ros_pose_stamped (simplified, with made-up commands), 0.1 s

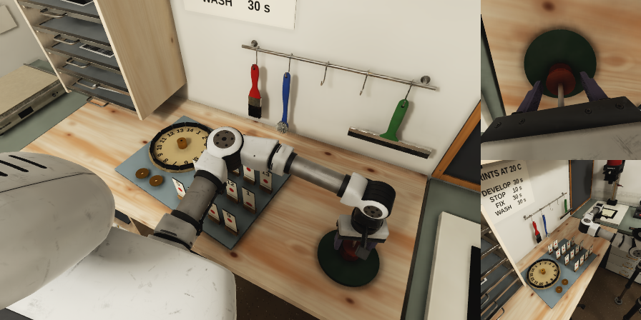R 560 -393 68, 1 1 -100, -20 98 1, 72. Base. Camera 119 -261 844, 63 25 -74, 31 -95 -5
pose: {position: {x: 0.5601, y: -0.3935, z: 0.0675}, orientation: {x: -0.100, y: 0.995, z: 0.006, w: 0.005}}
gripper: {position: 0.0716}
base: {forward: 0.0000, left: 0.0000, turn_left: 0.000}

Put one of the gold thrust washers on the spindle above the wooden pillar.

pose: {position: {x: 0.5602, y: -0.3934, z: 0.0710}, orientation: {x: -0.100, y: 0.995, z: 0.004, w: 0.003}}
base: {forward: -0.0002, left: 0.0000, turn_left: 0.000}
